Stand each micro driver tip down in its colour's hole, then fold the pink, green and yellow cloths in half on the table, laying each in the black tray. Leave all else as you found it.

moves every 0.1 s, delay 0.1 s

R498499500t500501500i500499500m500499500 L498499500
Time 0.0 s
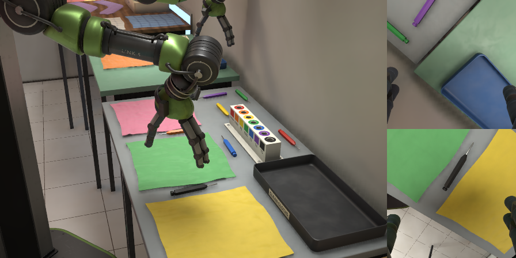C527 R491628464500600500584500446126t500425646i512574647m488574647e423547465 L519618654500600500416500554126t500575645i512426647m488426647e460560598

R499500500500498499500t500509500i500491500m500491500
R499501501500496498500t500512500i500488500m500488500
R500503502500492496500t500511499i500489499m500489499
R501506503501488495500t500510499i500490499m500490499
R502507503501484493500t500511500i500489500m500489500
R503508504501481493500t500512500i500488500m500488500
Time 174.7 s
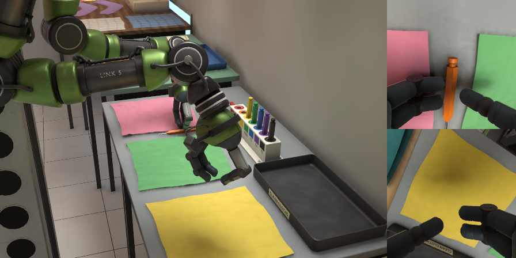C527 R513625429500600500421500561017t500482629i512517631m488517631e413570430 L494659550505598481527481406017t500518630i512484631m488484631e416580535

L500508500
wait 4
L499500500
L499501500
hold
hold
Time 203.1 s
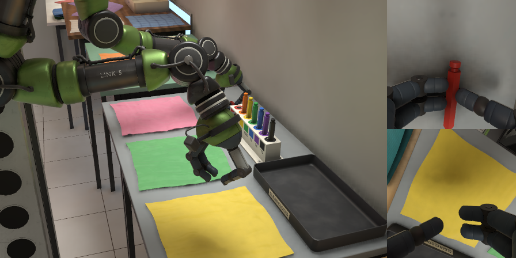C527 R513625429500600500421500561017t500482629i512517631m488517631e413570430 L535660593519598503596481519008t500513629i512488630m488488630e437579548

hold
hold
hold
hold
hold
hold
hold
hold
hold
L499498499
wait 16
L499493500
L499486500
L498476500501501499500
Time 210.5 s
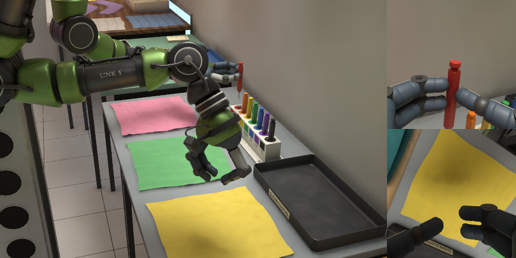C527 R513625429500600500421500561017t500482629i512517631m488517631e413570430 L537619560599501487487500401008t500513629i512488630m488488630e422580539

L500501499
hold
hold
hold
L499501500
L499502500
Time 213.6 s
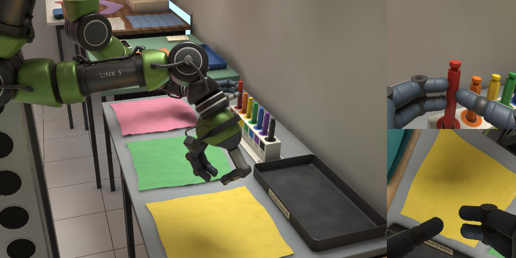C527 R513625429500600500421500561017t500482629i512517631m488517631e413570430 L537634560599500487487499401008t500513629i512488630m488488630e430580544

L499506499
L499507499
L499506499t500497498i500503498m500503499
L500506500t500496498
L500506500i500504498
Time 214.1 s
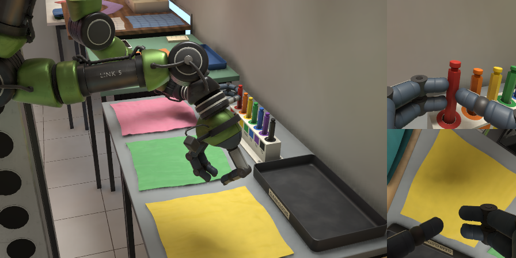C527 R513625429500600500421500561017t500482629i512517631m488517631e413570430 L537636560599500487487499401007t500513629i512488630m488488630e432580546

L499505500t500496498m500504498
L499505500
hold
hold
hold
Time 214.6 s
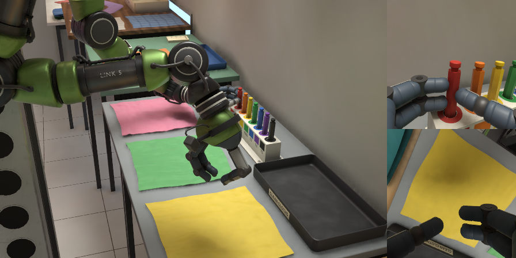C527 R513625429500600500421500561017t500482629i512517631m488517631e413570430 L537638560599500487487499401007t500513629i512489630m488489630e433580547

hold
Lt500498499i500502499m500502499
Lt500499500i500501500m500501500
Lt500502500i500498500m500498500
Lt500503500i500497500m500497500
Lt500504500i500496500m500496500
Lm500496500
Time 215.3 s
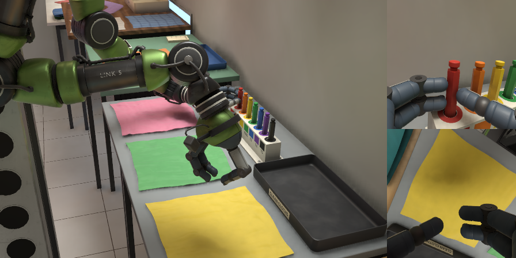C527 R513625429500600500421500561017t500482629i512517631m488517631e413570430 L537638560599500487487499401011t500515629i512486630m488487630e433580547

Lt500502500
Li500499500
Lt500501500i500499500
hold
hold
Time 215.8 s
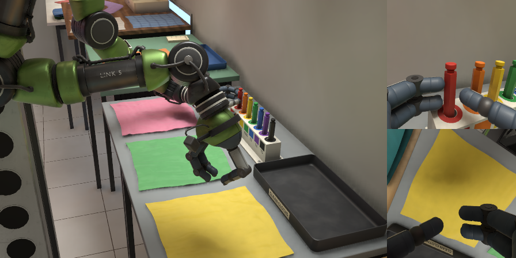C527 R513625429500600500421500561017t500482629i512517631m488517631e413570430 L537638560599500487487499401017t500518629i512483630m488483630e433580547

R503500504503502499500 L496499500
R507500510505504498500 L492499500
R512501516509507497500 L485498501
R514501520512510496500 L481497501
R516501522514513495500 L478495502500500501500
R516500523516516495500 L478493501499500503500
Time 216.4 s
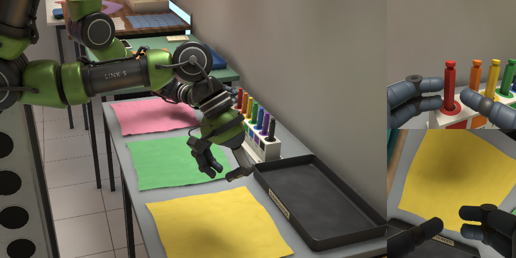C527 R517625434504599510426496567017t500482629i512517631m488517631e416571429 L533638560599500487487499401018t500518629i512483630m488483630e429580544

R515500522517517495500 L481493501499500505500
R514500521517518496500 L484493500498501507500
R513500519517519496500 L488493500498501508500
R512499518517519497500 L490493500498501509500
R511499517517520498500 L492494500498501509500
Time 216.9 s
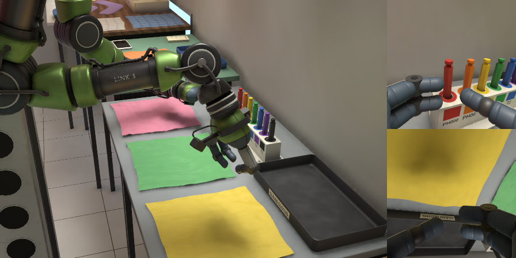C527 R523625443515594530444484581017t500482629i512517631m488517631e419573430 L526635561599508486486496401018t500518629i512483630m488483630e422580538

R510499516516520498500 L493494499498501509500
R510499515516520499500 L494494499498501510500
R509499515516519499500 L494494499498501510500
R508499514516520500500 L495494499498501510500
R508499514516520500500 L495494498498502510500
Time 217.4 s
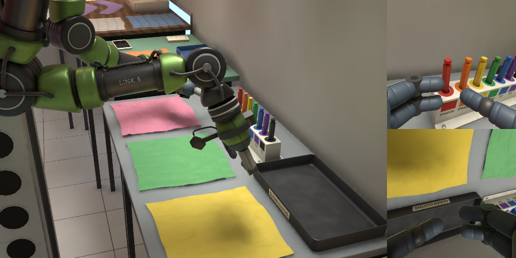C527 R528625450527586544466465588017t500482629i512517631m488517631e421574430 L524633560596521484485492401018t500518629i512483630m488483630e419580535

R507499513516520501500 L496494498498502511500
R507499513515520501500 L496494499499501511500
R506499513515520501500 L497494499499501511500
R506498513515520502500 L497494498499501510500
R505498512515520502500 L497494498499501511500
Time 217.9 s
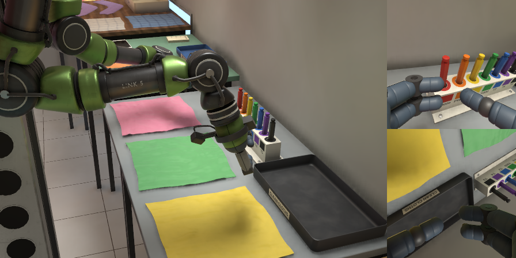C527 R531625456540576552491447584017t500482629i512517631m488517631e422574430 L522632560592535482485487402018t500518629i512483630m488483630e417580533

R505498512515520503500 L497494498499501511500
R505499511515521503500 L497494498499501511500
R505499511515521504500 L498494498499501511500
R505498511514521504500 L498494498500501511500
R505497511514520505500 L498494498500501511500
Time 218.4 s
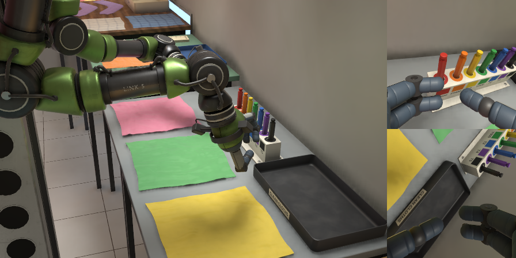C527 R534624460552567553517431570017t500482629i512517631m488517631e422574429 L521630559585548480486484402018t500518629i512483630m488483630e416579532

R504497511514520505500 L499494498500500510500
R504498511514520506500 L499495497500500510500
R504497511513521506500 L499495497500500511500
R504497511513521507500 L499494497500500511500
R503497511513521507500 L499494497500500511500
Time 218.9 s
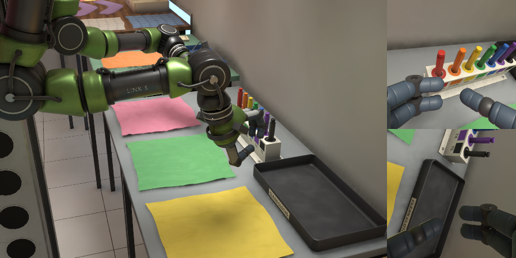C527 R536623465562561548539422548017t500482629i512517631m488517631e424575427 L521628558577561479488482402018t500518629i512483630m488483630e415579533

R503497511513520507500 L499494497500500511500
R502497510512520508500 L499495497501500511500
R502497510512520508500 L499495497501499511500
R502497510512521509500 L499495496501499511500
R502497510511521509500 L499494496501499511500
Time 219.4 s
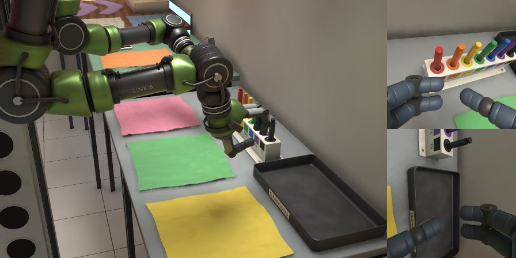C527 R538622469569561540558421521017t500482629i512517631m488517631e427575426 L520626557567572480492481402018t500518629i512483630m488483630e416580534

R502496510511521510500 L499494496501499511500
R502496509511521510500 L500494496501499510500
R502496509511520510500 L500495496501498510500
R502496509510520511500 L500494495501498510500
R502496509510520511500 L500494495501498511500
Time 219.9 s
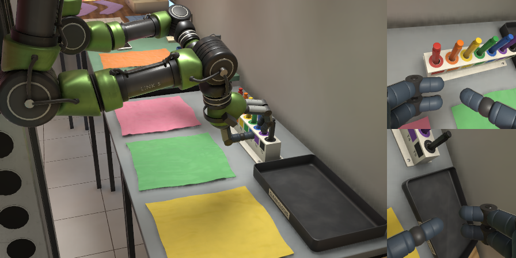C527 R539621473570565529570429490017t500482629i512517631m488517631e431577426 L520625556556581483496481402018t500518629i512483630m488483630e418580536

R501496509509520512500 L500494495501498511500
R501496508509521512500 L500495495501497511500
R501496508509520512500 L500495495501497510500
R500496508508520513500 L500495495502497510500
R501496508508520513500 L500494494502497510500
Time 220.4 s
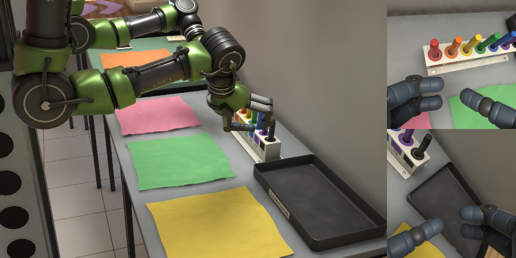C527 R539619476566573518573444462017t500482629i512517631m488517631e437578427 L520623554543589486503483402018t500518629i512483630m488483630e420580538

R501495508507520514500 L500494494502497510500
R500495507507520514500 L500494494502496510500
R500495507507520515500 L500494494502496510500
R500496507506519515500 L501494493502496510500
R500496507506519515500 L500494493502496510500
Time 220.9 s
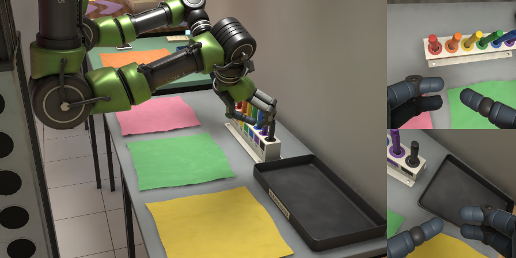C527 R540618479554584509568463437017t500482629i512517631m488517631e444579430 L520621552531595490510487401018t500518629i512483630m488483630e423580540

R499496507505519516500 L500494492502496510500
R499496506505519516500 L501494493502495510500
R499496506504519517500 L501494492502495510500
R499496506504518517500 L501495491502495510500
R499496506503518517500 L501494490502495509500
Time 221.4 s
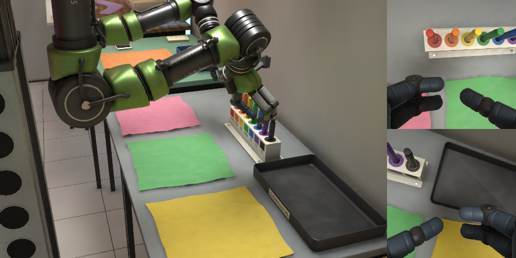C527 R539617481535593503555481419017t500482629i512517631m488517631e452580433 L521619549518598495517491402018t500518629i512483630m488483630e428580541

R498496506503518518500 L501494490502495509500
R498497506502517518500 L501494489502495509500
R497497506502516518500 L501494488502495509500
R497497505501514516500 L501494488502495508500
R497497504501511514500 L500494489502496506500
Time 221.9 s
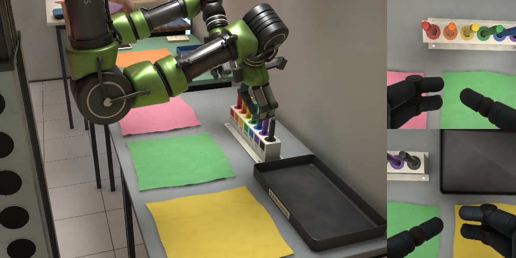C527 R538616484512599500537496407017t500482629i512517631m488517631e461580437 L521617545506600498525497403018t500518629i512483630m488483630e432580542

R498498503500508511500 L500496491502497505500
R497498502500505507500 L500497494
R498499501
hold
hold
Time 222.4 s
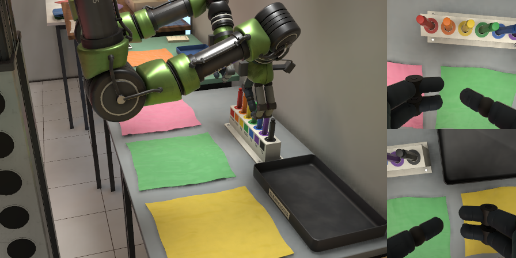C527 R538615485500600500528500404017t500482629i512517631m488517631e464580438 L521616542500600500528500404018t500518629i512483630m488483630e434580542

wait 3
R499500500
hold
hold
Lt500502503i500498503m500498503
Lt500515512i500486511m500486511
Lt500535518i500465518m500465518
Lt500547513i500456514m500456514
Lt500540504i500462505m500462505
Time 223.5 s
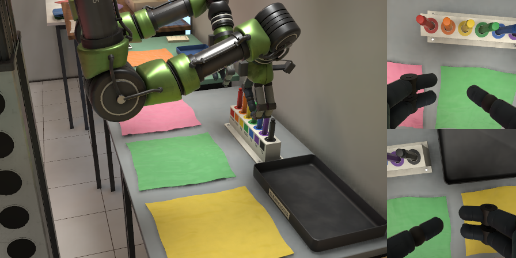C527 R537616485500600500528500404017t500482629i512517631m488517631e464580438 L521616542500600500528500404065t500542645i512460647m488460646e434580542

hold
Lt500510498i500487497m500487497
Lm500493498
hold
Rt500497503i500502502m500502502
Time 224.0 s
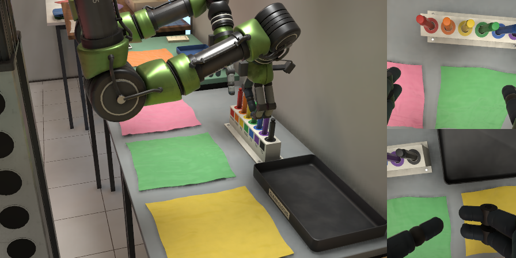C527 R537616485500600500528500404017t500482629i512517631m488517631e464580438 L521616542500600500528500404126t500575646i512427647m488427647e434580542

Rt500485512i500514511m500514511
Rt500464518i500535517m500535517
Rt500453513i500544513m500544513
Rt500460504i500538505m500538505
hold
